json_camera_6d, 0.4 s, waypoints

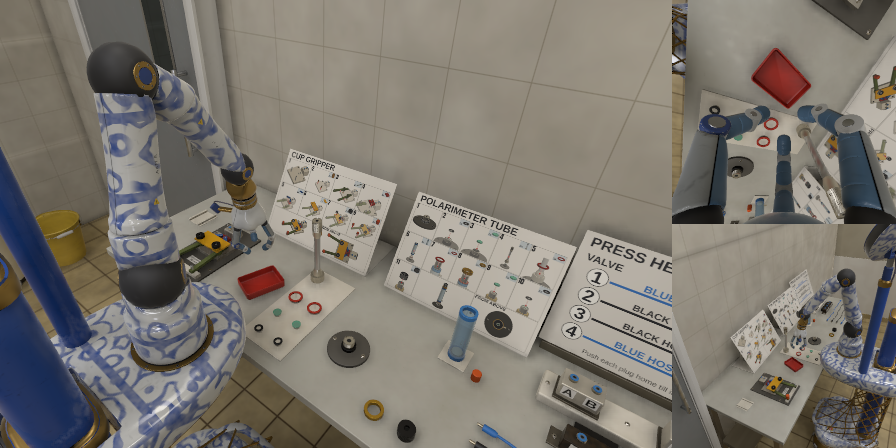R -218 55 1069, 3 72 69, 69 -51 51, 37, tips 0 -27 147, 23 13 146, -23 13 146. Base. Camera 1631, 2 -82 -57
{"arm": {"position": [-0.218, 0.055, 1.069], "rotation": [-0.722, -0.465, 0.512, 0.692, -0.512, 0.509], "gripper": 0.037, "thumb": [0.000, -0.027, 0.147], "index": [0.023, 0.013, 0.146], "middle": [-0.023, 0.013, 0.146]}, "base": [0.000, 0.000, 0.000]}

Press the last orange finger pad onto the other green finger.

{"arm": {"position": [-0.097, 0.098, 1.006], "rotation": [-0.818, -0.318, 0.480, 0.568, -0.580, 0.584], "gripper": 0.037, "thumb": [0.000, -0.026, 0.146], "index": [0.023, 0.013, 0.146], "middle": [-0.023, 0.013, 0.146]}, "base": [0.000, 0.000, 0.000]}
